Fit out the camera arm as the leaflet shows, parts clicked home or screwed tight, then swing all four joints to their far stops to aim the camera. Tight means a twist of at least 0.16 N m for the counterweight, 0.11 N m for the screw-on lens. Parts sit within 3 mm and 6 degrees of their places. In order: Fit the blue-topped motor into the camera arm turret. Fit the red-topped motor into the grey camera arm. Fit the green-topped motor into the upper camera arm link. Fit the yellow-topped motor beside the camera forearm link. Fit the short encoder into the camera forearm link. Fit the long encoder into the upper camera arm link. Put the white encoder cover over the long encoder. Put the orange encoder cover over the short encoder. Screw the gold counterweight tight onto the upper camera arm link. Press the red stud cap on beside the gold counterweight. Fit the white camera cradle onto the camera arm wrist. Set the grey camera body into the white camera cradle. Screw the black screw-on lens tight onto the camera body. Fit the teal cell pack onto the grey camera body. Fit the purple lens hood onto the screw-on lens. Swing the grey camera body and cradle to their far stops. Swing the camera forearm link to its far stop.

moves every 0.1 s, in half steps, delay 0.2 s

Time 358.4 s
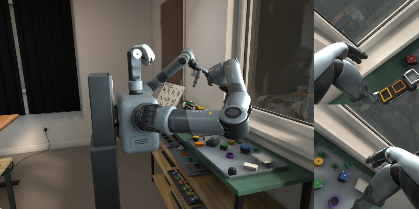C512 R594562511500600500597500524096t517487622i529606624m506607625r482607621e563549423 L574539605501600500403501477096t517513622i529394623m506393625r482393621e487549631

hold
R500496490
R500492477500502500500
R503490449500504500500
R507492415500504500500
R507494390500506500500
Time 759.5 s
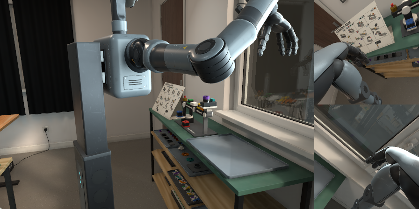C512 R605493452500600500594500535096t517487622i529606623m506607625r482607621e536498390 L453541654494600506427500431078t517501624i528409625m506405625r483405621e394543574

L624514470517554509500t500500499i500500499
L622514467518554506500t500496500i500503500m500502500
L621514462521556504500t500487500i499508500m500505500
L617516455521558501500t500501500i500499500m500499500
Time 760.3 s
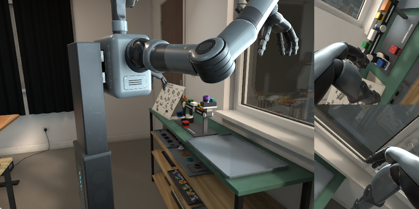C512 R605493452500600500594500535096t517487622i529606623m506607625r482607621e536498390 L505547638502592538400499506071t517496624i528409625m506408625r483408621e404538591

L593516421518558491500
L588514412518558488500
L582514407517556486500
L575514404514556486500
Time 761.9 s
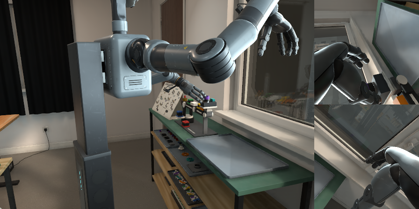C512 R605493451500600500594500535096t517487622i529606623m506607625r482607621e536498390 L562558580574564519475500597074t517499624i528408625m506408625r483408621e436542600

L515510506
L530520512
L538528516500498500500
L541532516
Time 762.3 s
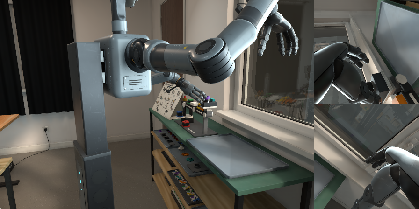C512 R605493451500600500594500535096t517487622i529606623m506607625r482607621e536498390 L564559581574564519475500597074t517499624i528408625m506408625r483408621e437542599

L537530511
L529524508
L514514504
L504504502
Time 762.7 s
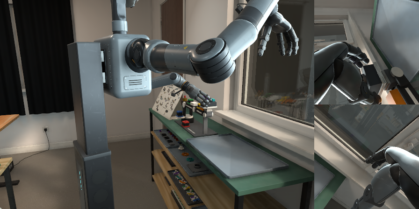C512 R605493452500600500594500535096t517487622i529606623m506607625r482607621e536498390 L573565583574565520474500597074t517498624i528408625m506408625r483408621e444543599

hold
hold
Lt500498500i500503500m500503500r500503500
Lt500493500i499509500m500508500r501508500
Lt500489500i499513500m500512500r501512500
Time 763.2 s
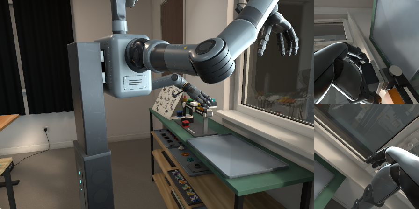C512 R605493452500600500594500535096t517487622i529606623m506607625r482607621e536498390 L574567584574564520474500597074t517498624i528408625m506408625r483408621e446543598

Lt500489500i499512500m500512500r501512500
Lt500490500i499512500m500512500r501512500
Lt500491500m500512500r501512500
Lt500500499i500501500m500504500r500505500
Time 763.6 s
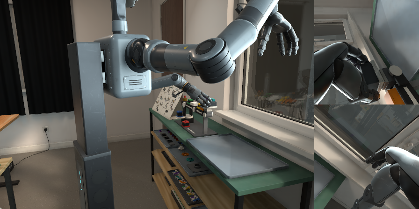C512 R605493452500600500594500535096t517487622i529606623m506607625r482607621e536498390 L574567584574564520474500597053t517489624i527420625m506419625r484419621e446543598

Lt501489499i500506499m500502499
Lt502475495i499512497m500505497r500499500
Lt503465492i499519496m500509497
Lm500510497
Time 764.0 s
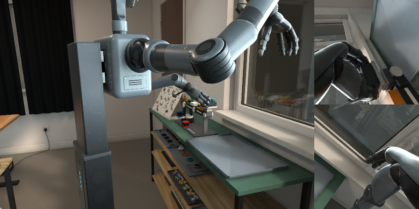C512 R605493451500600500594500535096t517487622i529606623m506607625r482607621e536498390 L574567583574564520474500597047t517487624i526423625m506424625r485428621e446543598

Lt503466490i498522495m500514496r500504500
hold
hold
hold
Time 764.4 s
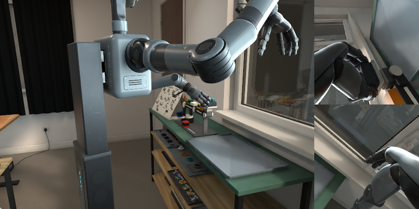C512 R605493452500600500594500535096t517487622i529606623m506607625r482607621e536498390 L574567584574564520474500597044t517484624i526423624m506423625r485428621e446543598

hold
L498496501
L498474507493500498500
L495448517483500495500e494494505
L493422523478500492500
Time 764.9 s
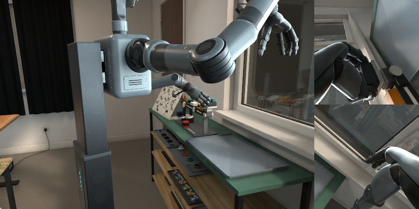C512 R605493452500600500594500535096t517487622i529606623m506607625r482607621e536498390 L574566584574565519474501597044t517483623i526423624m506423625r485431621e446543598

L491408530476498489500
L489406537474498490500
L488410540474498490500
L488416543474498490500
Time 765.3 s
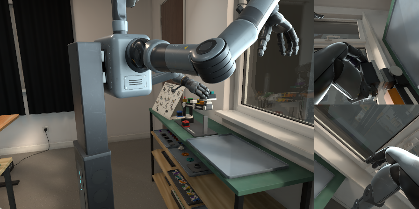C512 R605493451500600500594500535096t517487622i529606623m506607625r482607621e536498390 L573553588576564508475518595044t517483623i526423625m506422625r485431621e445541600

L486418547474498490500
L486420552474498490500
L485424555474498490500
L485428558473498491500
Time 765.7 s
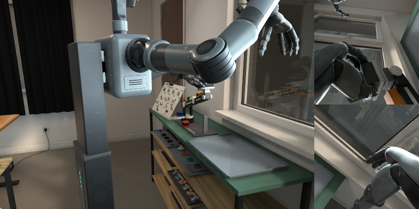C512 R605493451500600500594500535096t517487622i529606623m506607625r482607621e536498390 L570538596580560496476538590044t517483623i526423625m506422625r485431621e445539601

L483430562473498491500
L483434565474496490500
L482438568474496490500
L481442572474498493500
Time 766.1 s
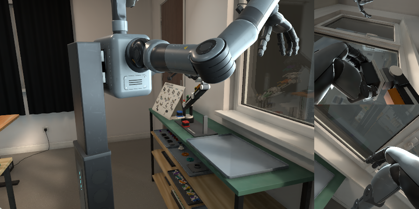C512 R605493451500600500594500535096t517487622i529606623m506607625r482607621e536498390 L568525606583554484479556580044t517483623i526423625m506422625r485431621e447538602

L482444576474498493500
L482450576473496491500
L481454579473496491500
L480458580474496493500t501467491m500515496
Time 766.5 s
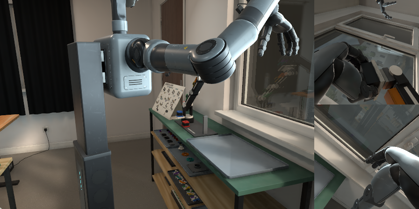C512 R605493451500600500594500535096t517487622i529606623m506607625r482607621e536498390 L564514619585545474482571568044t518483623i526423625m506423625r485431621e450536604

L479462583474496493500e518472516
L481468585474498493500e519466518
L479472586474498493500
L481478582475496494500
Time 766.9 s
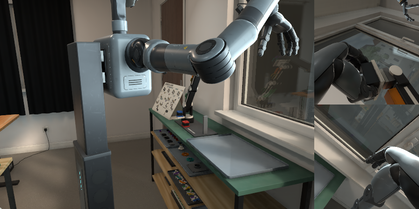C512 R605493451500600500594500535096t517487622i529606623m506607625r482607621e536498390 L560506633588535467487584553044t517483623i526423625m506423625r485431621e454532606

L485482568481496495500
L495488532497496500500
L504492499512496503500
L506494482521496507500t502465490m500513497
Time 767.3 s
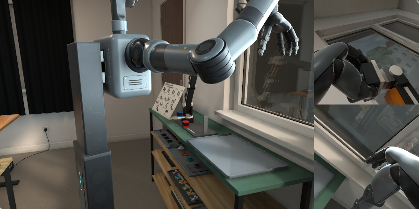C512 R605493451500600500594500535096t517487622i529606623m506607625r482607621e536498390 L557502645589526462490591539044t518484624i526424625m506423625r485431621e460525609

L512498470526498507500
L513504456529500508500
L516508449530500509500
R503502490 L518510449532500511500e481502502
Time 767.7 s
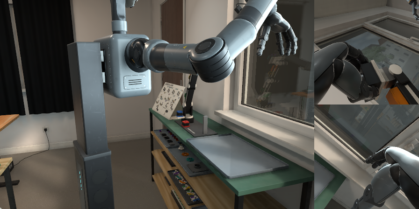C512 R605493453500600500594500535096t517487622i529606623m506607625r482607621e536498390 L557502642588534468487584552044t519485624i526425624m506425624r485431621e457526609

L515514455532500511500e481500505
L515516458530500509500e483500504
L516520459530500509500e484502502
R504502502 L514524460533500509500e484500502
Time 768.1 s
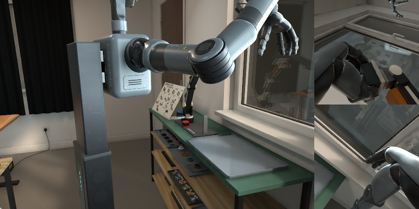C512 R604493451500600500594500535096t517487622i529606623m506607625r482607621e536498390 L560504632586545476482571568044t518485624i526425624m506424625r485431621e454527609

R504502502 L513526462533500509500e484500502
L511530463532500511500e484500502
L511532466530500509500e485498504
L512534467530500509500e487496503
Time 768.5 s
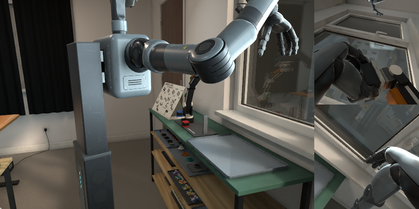C512 R605493451500600500594500535096t517487622i529606623m506607625r482607621e536498390 L563508623583554486479554582044t518485624i526424624m506424625r485431621e451527609

L510534471530500509500e488496504
L508526484521500507500e493498503
R504500505 L502514499e496500501
Le497500500
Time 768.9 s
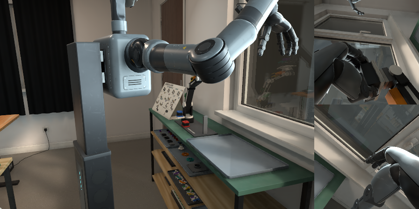C512 R605493451500600500594500535096t517487622i529606623m506607625r482607621e535498390 L564513616580560498476535591044t518484624i526424624m506424625r485431621e448527610

hold
L499510506504498502500
L503520495514498504500
R500500503 L506534482526500507500
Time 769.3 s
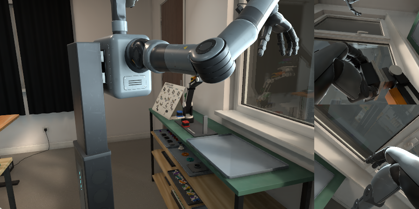C512 R605493451500600500594500535096t517487622i529606623m506607625r482607621e536497390 L565514616580560498476534591044t518484624i526424624m506424625r485431621e448527610

R498500501 L510542477532500511500
L508544478532500511500
R501500504 L506542485529500508500
L504540489526500507500
